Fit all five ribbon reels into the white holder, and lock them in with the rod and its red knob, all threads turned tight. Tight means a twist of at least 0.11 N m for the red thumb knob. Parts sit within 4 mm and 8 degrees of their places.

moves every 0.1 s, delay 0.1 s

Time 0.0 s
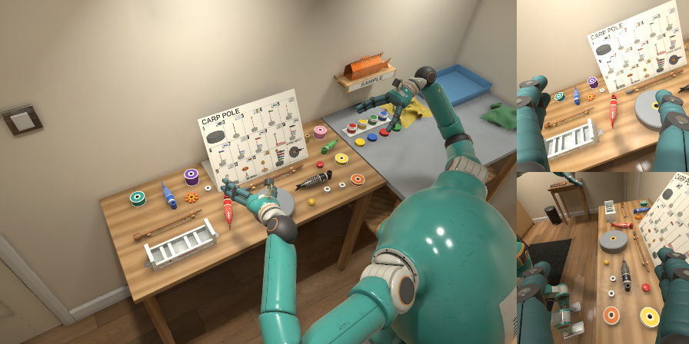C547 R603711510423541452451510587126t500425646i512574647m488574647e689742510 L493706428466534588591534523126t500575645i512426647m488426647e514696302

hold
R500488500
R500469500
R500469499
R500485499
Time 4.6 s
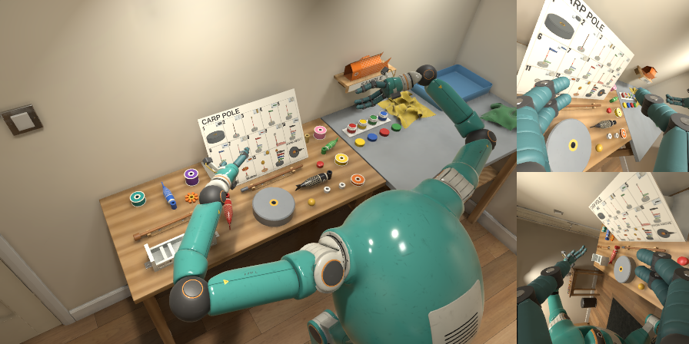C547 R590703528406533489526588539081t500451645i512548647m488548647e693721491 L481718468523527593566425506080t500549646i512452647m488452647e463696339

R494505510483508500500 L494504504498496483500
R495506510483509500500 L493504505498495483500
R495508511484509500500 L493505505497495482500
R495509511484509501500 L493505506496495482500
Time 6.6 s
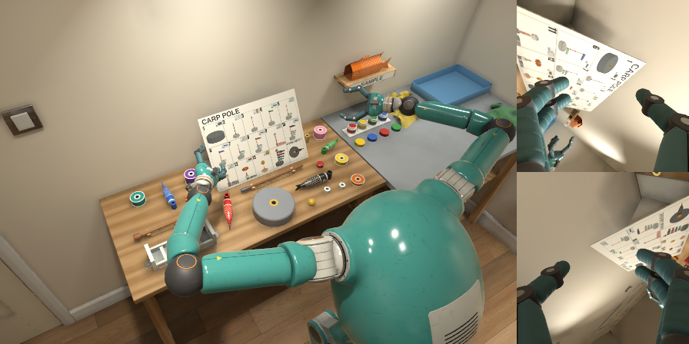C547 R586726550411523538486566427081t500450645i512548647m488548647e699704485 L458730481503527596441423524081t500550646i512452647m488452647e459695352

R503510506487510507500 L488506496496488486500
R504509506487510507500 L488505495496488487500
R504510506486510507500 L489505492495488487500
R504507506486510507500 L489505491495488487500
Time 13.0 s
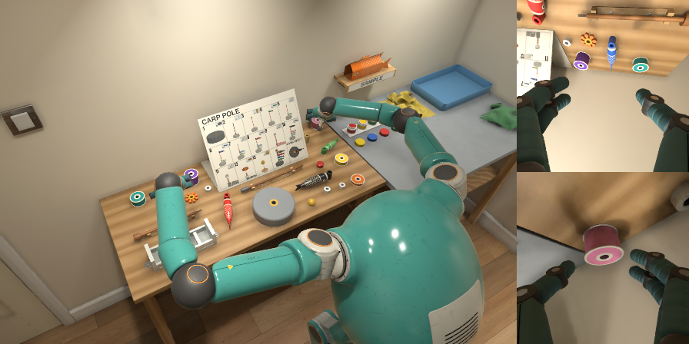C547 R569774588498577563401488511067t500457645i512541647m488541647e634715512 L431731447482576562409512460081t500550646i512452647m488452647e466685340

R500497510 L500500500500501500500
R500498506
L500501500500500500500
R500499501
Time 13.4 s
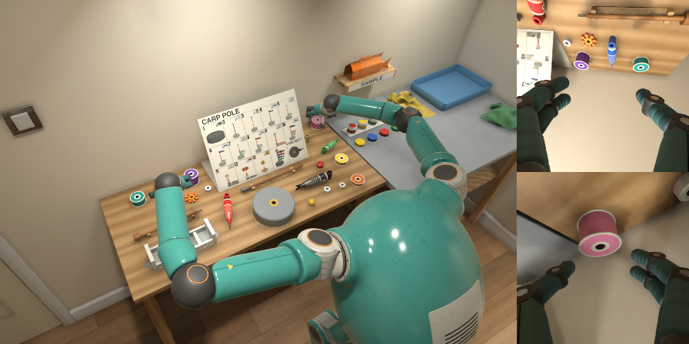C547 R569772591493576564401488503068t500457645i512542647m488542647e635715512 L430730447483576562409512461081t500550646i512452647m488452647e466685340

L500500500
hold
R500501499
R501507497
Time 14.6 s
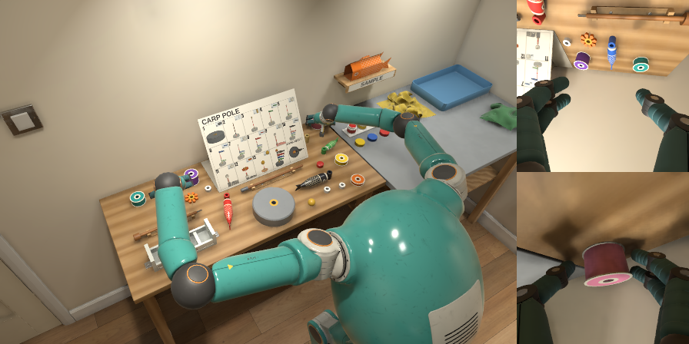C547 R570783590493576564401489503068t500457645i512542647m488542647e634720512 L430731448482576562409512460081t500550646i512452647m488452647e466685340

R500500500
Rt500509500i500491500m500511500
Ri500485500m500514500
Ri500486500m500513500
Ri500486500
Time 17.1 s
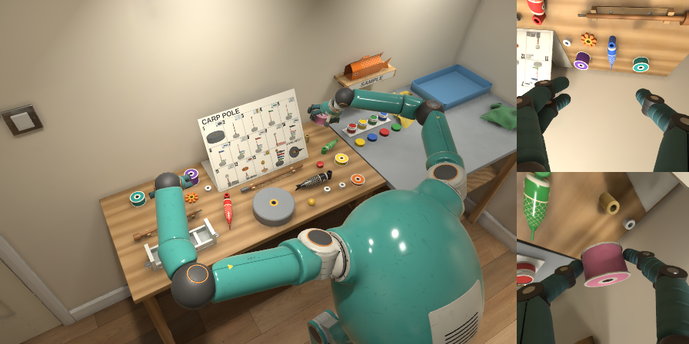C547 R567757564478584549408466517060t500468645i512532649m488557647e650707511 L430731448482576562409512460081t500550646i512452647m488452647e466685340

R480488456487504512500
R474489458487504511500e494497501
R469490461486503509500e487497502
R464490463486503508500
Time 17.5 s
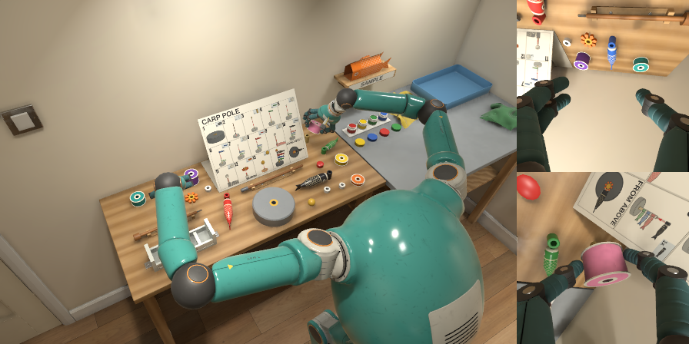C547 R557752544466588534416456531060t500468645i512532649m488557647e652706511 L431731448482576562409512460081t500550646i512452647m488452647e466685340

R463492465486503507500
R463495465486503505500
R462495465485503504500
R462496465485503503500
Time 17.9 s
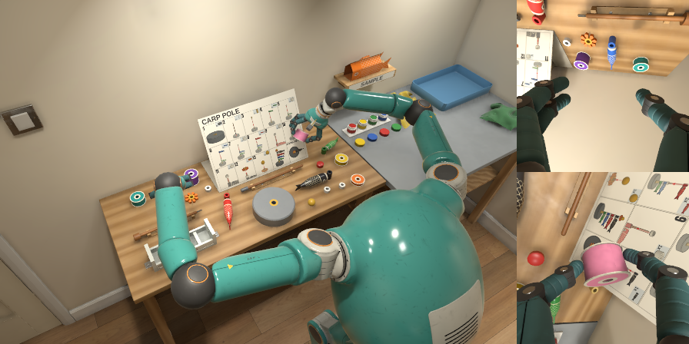C547 R541749528460590517421456544060t500468645i512532649m488557647e641707512 L431731448482576562409512460081t500550646i512452647m488452647e466685340

R462497465485504503500e467502498
R463498464485505503500
R464499463485506503500
R464498462484507503500
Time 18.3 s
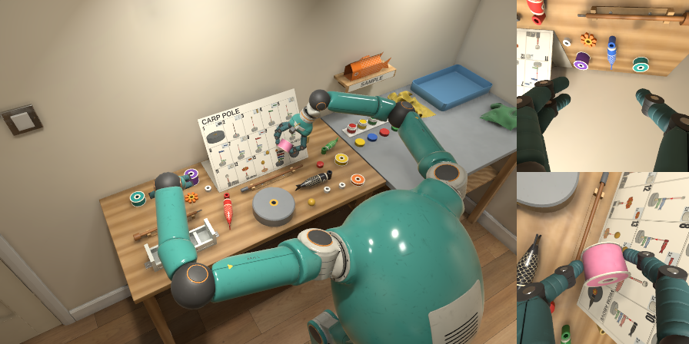C547 R525747512457590499426465558060t500468645i512532649m488557647e626708512 L430731448482576562409512460081t500550646i512452647m488452647e466685340

R464498462485508503500
R465498463485508504500
R465497462485509504500e473505491
R465497462486510504500
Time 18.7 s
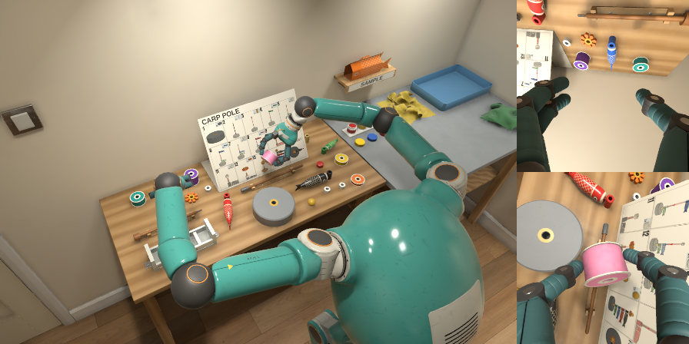C547 R511746497452587486434476571060t500468645i512532649m488557647e613712508 L430731448482576562409512460081t500550646i512452647m488452647e466685340

R464495462487510504500
R465495463487510504500
R465494463488510505500
R464493463490509505500
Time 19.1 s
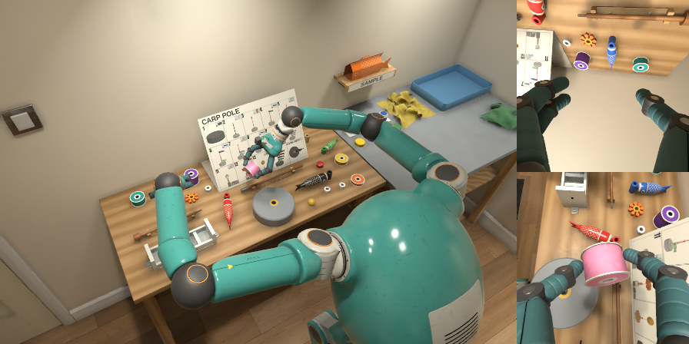C547 R494744478444579475449491585060t500468645i512532649m488557647e601714503 L430731448482576562409512460081t500550646i512452647m488452647e466685340

R464493464492507505500e472499483
R464493463494506504500
R465494462496504503500
R466496460498502503500
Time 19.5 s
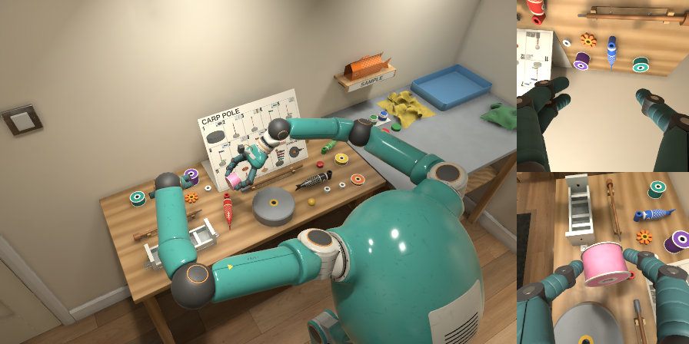C547 R478741462437573473458498591060t500468645i512532649m488557647e588714495 L430731448482576562409512460081t500550646i512452647m488452647e466685341

R467500460499501502500
R466505464498501502500
R466512470495501501500
R468522479492502501500
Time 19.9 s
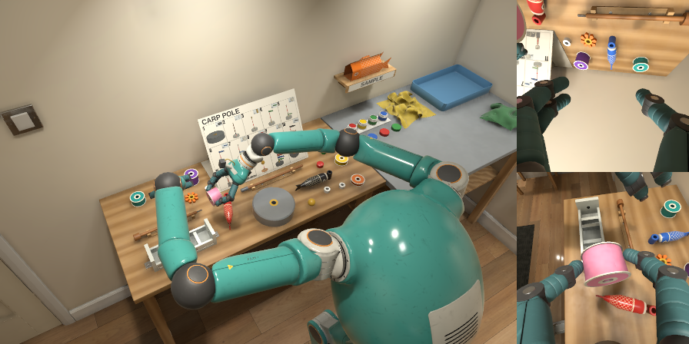C547 R463742445435570471460500591060t500468645i512532649m488557647e575714482 L430731447482576562409512460081t500550646i512452647m488452647e466685340

R473529487492502501500
R481531493493502501500
R488529497495501501500
R494524499497501501500
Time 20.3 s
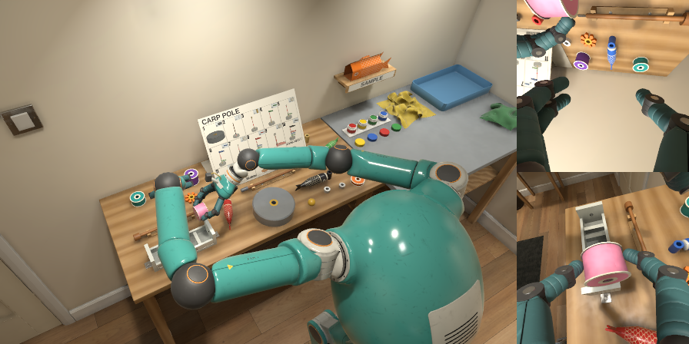C547 R453754439434566465462510592060t500468645i512532649m488557647e567720468 L430731448482576562409512460081t500550646i512452647m488452647e466685340

R498518499e500507497
R500510500
hold
R500500500
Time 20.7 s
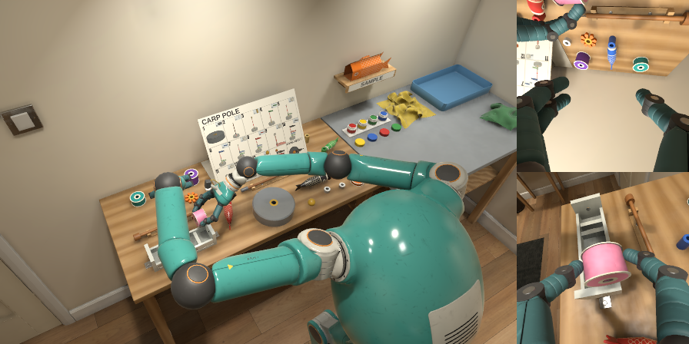C547 R452760439433565464462511592060t500468645i512532649m488557647e566723466 L430731448482576562409512460081t500550646i512452647m488452647e466685340

hold
R500500499
R501502495500501500500
R501505490500503501500
R502506488500503501500
R502508488500503501500
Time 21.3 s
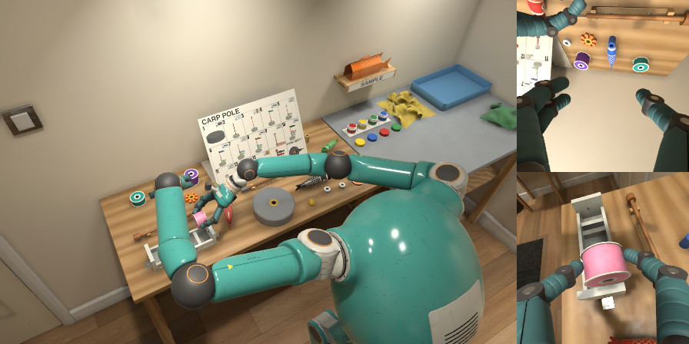C547 R452761437432565466464511593060t500468645i512532649m488557647e566725466 L430731448482576562409512460081t500550646i512452647m488452647e466685340

R502515493
R502522498
R502519501
R503512502
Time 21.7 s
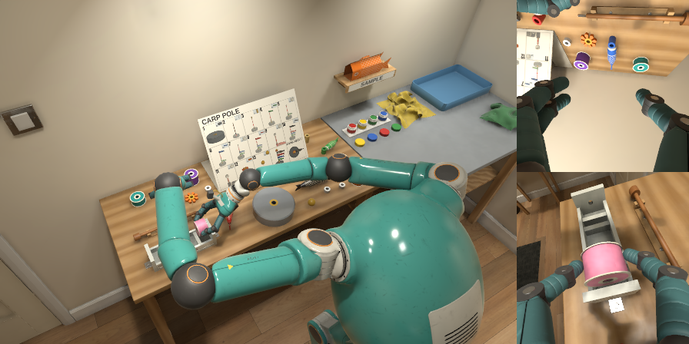C547 R453767434430564468467511594060t500468645i512532649m488557647e568729466 L430731447482576562409512460081t500550646i512452647m488452647e466685340

R503507502
R501505501
R500506501
R500507500
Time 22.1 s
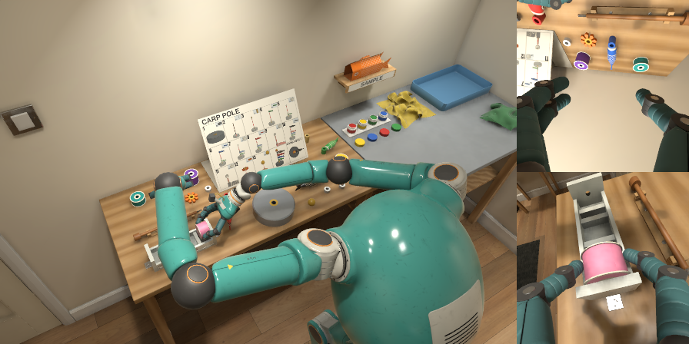C547 R454771434430564467466511594060t500468645i512532649m488557647e568731466 L430731448482576562409512460081t500550646i512452647m488452647e466685340

R499508500
R499508500
R499508499
R499507499
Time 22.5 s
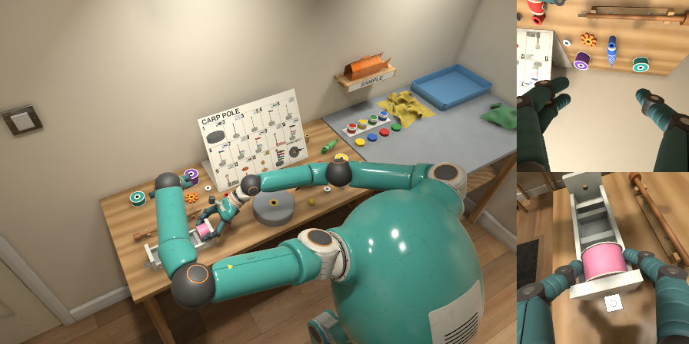C547 R454775434430564467466511594060t500468645i512532649m488557647e568733465 L430731448482576562409512460081t500550646i512452647m488452647e466685340

R500504500
hold
hold
Rt500490500i500510500
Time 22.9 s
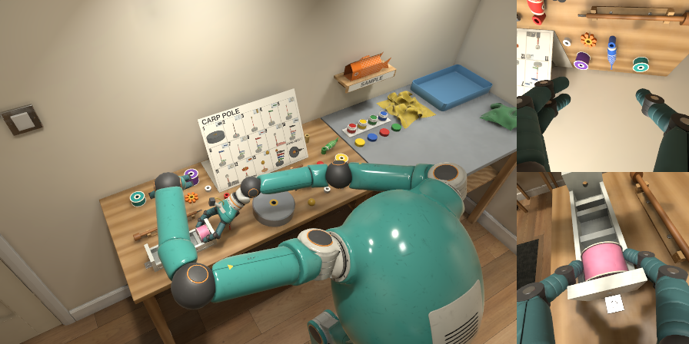C547 R453776434430564467466511594060t500468645i512532649m488557647e568734464 L431731447482576562409512460081t500550646i512452647m488452647e466685340

Rt500475499i500520500
Rt500471499i500521500
Rt500482499i500517498
Rt500501500i500502498
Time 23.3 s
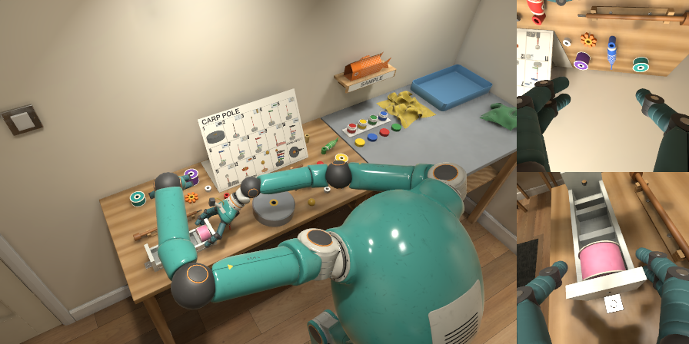C547 R454777434430564468466511594088t500447645i512548650m488557647e568734464 L430731448482576562409512460081t500550646i512452647m488452647e466685340

R500500500t500508501i500497498
Rt500508501i500495499
Ri500497499
Rt500502500i500498499
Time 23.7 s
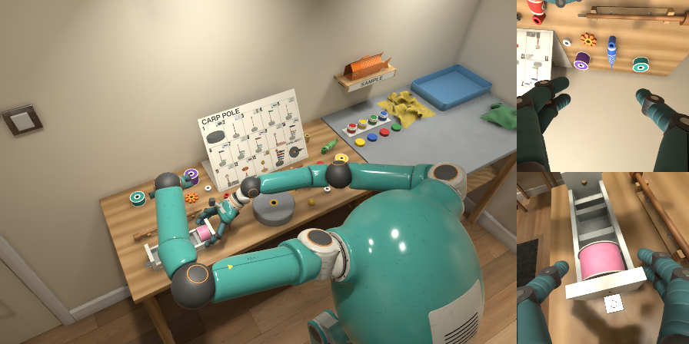C547 R453777434430564467466511594086t500450646i512549647m488557647e568734464 L430731448482576562409512460081t500550646i512452647m488452647e466685340

hold
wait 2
R504492502
R508483505e506491518
R515477510501500500500
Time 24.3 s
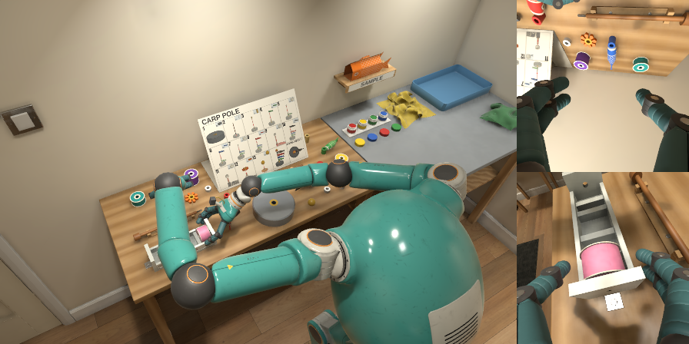C547 R455774435430564468466511594084t500451645i512547647m488557647e569734466 L430731447482576562409512460081t500550646i512452647m488452647e466685340

R521477513501500499500
R530482519503500497500
R538488523505501495500
R543493526508502492500
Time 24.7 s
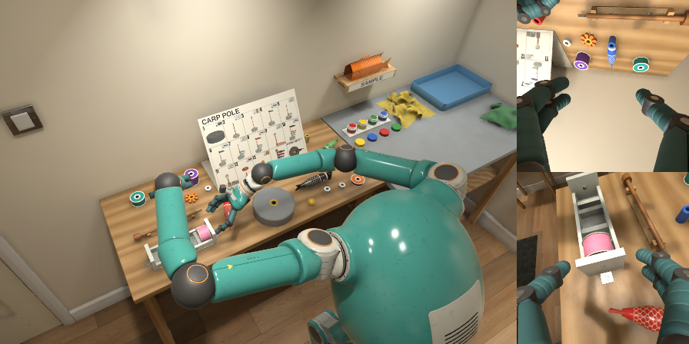C547 R465766442432567470467508594084t500451645i512547647m488557647e576729479 L430731448483576562409512460081t500550646i512452647m488452647e466685340

R544496526510502490500e523481530
R543497526512501489500e521477526
R543497526513500489500e520477522
R543495527514499489500e520477519
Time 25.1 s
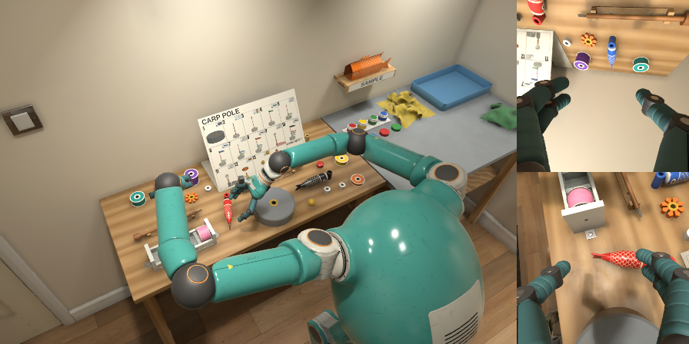C547 R484764453441579484470498595084t500451645i512547647m488557647e586722492 L430731447483576562409512460081t500550646i512452647m488452647e466685340

R542494528514498490500e520477517 L501500501
R542493528515497491500e521476516 L508502504
R542491527516496491500 L517504508
R542490527516496491500 L526505512
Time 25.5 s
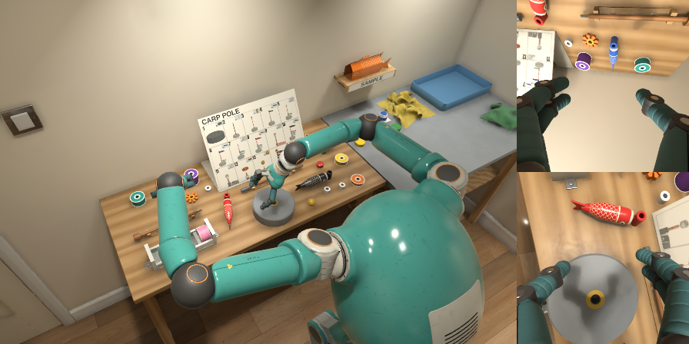C547 R503762466453588501466481592084t500451645i512547647m488557647e596713501 L433731449482576562409512460081t500550646i512452647m488452647e466685341

R542490527515497490500 L533507516
R542491527514498489500 L540509520
R542491526513499488500e520475507 L545510522
R542492525512501487500 L546509522
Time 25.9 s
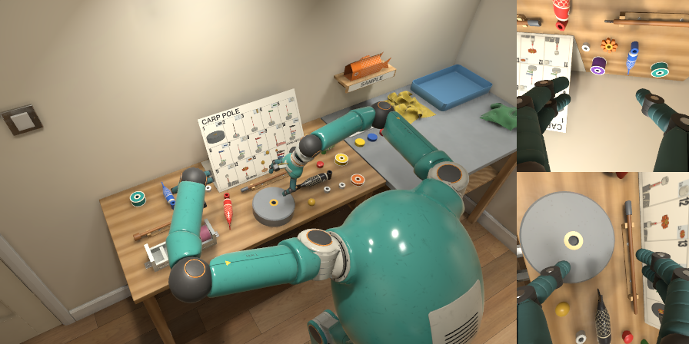C547 R522758478465592519458466585084t500451645i512547647m488557647e606704506 L448735456482576562409511460081t500550646i512452647m488452647e464685344

R542492525512502486500 L547509522
R542493525510503485500 L547510523
R542494526510504485500 L547511523
R542494526509503486500e517484502 L546510523
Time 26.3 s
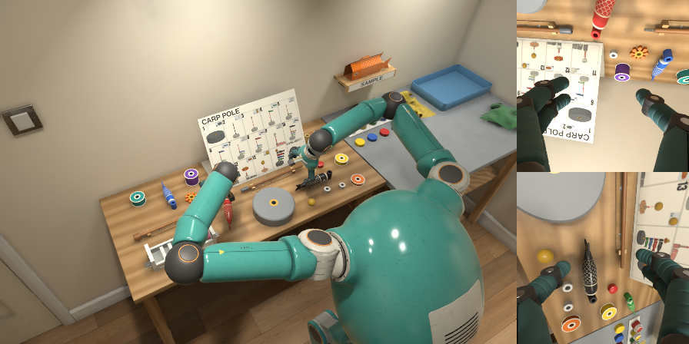C547 R541754490485592536454461580084t500451645i512547647m488557647e613695508 L469739466482576562409511460081t500550646i512452647m488452647e459689356

R543493526509503486500 L547510523e493509546
R543492526509504487500 L547510523501500500500
R542491526508504488500 L547510523
R542492527507503488500e525483500 L547512523
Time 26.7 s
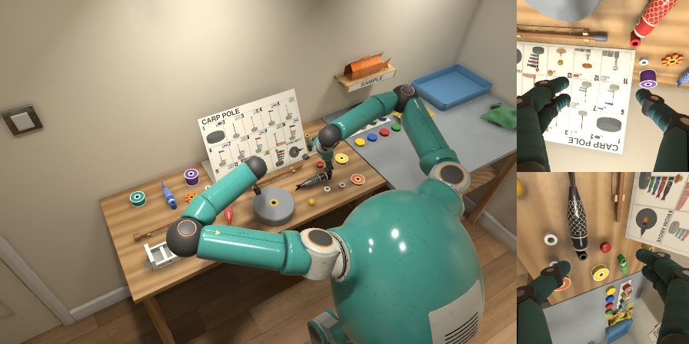C547 R560751502505587549450460577084t500451645i512547647m488557647e622689509 L489743476482576563409511460081t500550646i512452647m488452647e456693376

R542490527507502489500e527480498 L547510523
R541489527506501490500e529485498 L546510522
R541489528505501491500 L546510522
R541488529504500492500 L547511523
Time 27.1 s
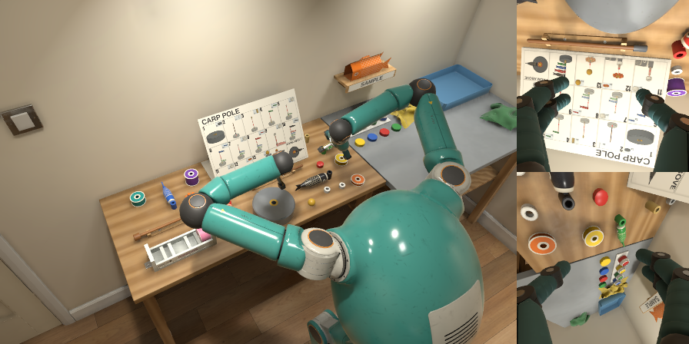C547 R578747514519580556445461574084t500451645i512547647m488557647e634682508 L509748486482576563409512460081t500550646i512452647m488452647e460700401

R541488529502500492500 L547512523e527510551
R540485529500500492500 L546511523e532507548
R539483529497500493500 L547511523
R539483530495500493500 L547511523
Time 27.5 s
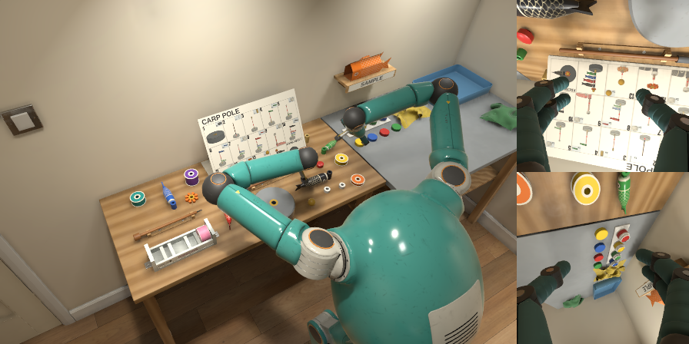C547 R596741527528577558441466573084t500451645i512547647m488557647e650680507 L530753496482576562409511460081t500550646i512452647m488452647e472704423

R538483530494500492500 L546511523
R538484530494500491500e525496490 L546511523
R539487529496500490500e521497491 L547512523
R538491527500500490500e520500492 L546512523
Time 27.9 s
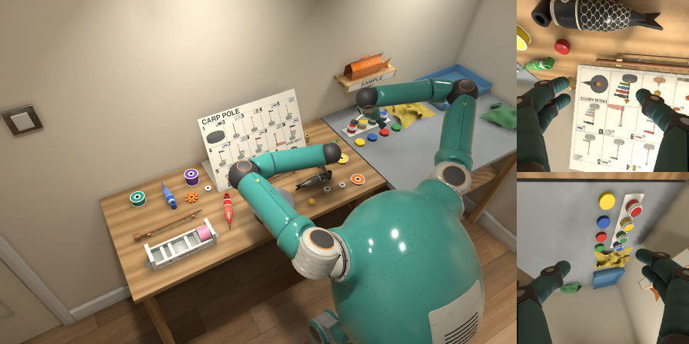C547 R611734539536578552438479576084t500451645i512547647m488557647e665679502 L548757505482576562409511460081t500550646i512452647m488452647e489709440

R535494524502499491500 L546512523
R531496520503499492500 L546513523
R527497517503500494500 L546513523e547506515
R521498514502500496500 L544513523e546505511
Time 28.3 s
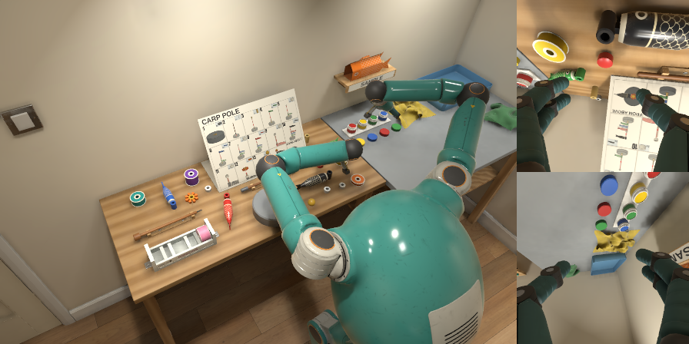C547 R628731551547571553435486575084t500451645i512547647m488557647e672680499 L571764517482576562409511460081t500550646i512452647m488452647e510713450

R514498510 L540513521e545507508
R507499505 L533515518
L525515515
L515514511
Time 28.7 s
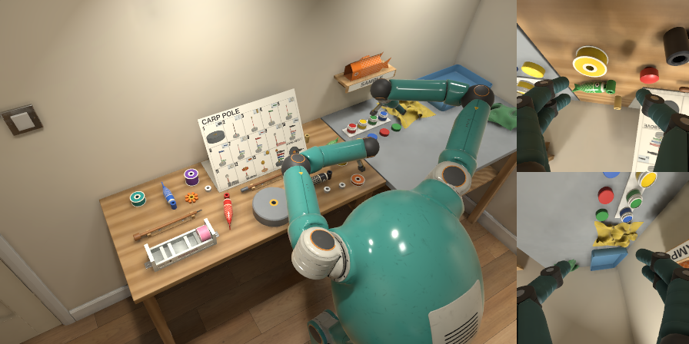C547 R634730554548569554435487575084t500451645i512547647m488557647e676681498 L585769525482576562409511460081t500550646i512452647m488452647e530716454

L507513507
L502508503
R500500500 L501503501
L500500500501500500500
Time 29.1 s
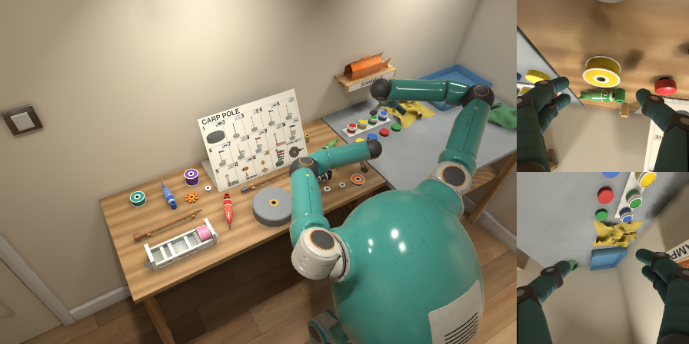C547 R634730554548569554435487575084t500451645i512547647m488557647e676681498 L590774528482576562409511460081t500550646i512452647m488452647e536719454

L499500500
L499500500
L500501501
L499506505
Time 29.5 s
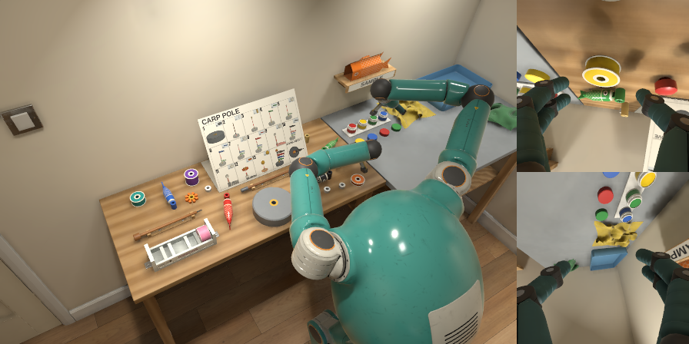C547 R634730554548569554435487575084t500451645i512547647m488557647e676681498 L590774528482576563409512460081t500550646i512452647m488452647e536719454

L498512509499500500500
L498515509
L499514506
L500512502
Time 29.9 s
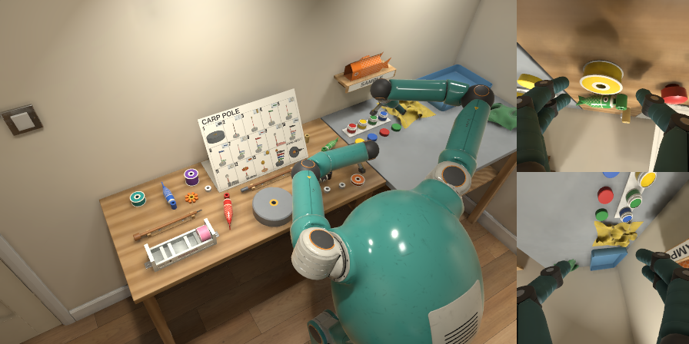C547 R634730554548569554435487575084t500451645i512547647m488557647e676681498 L589779531482576562409511460081t500550646i512452647m488452647e538722454

L500509500
L500505500
hold
hold
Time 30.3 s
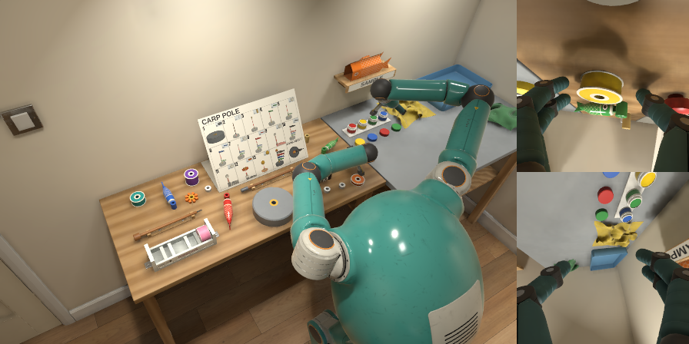C547 R634730554548569554435487575084t500451645i512547647m488557647e676681498 L589783532482576562409511460081t500550646i512452647m488452647e539724453

Lt500499500i500509500m500491500
Lt500497500i500517500
Lt500478499i500517500
Lt500472497i500515500
Li500514500
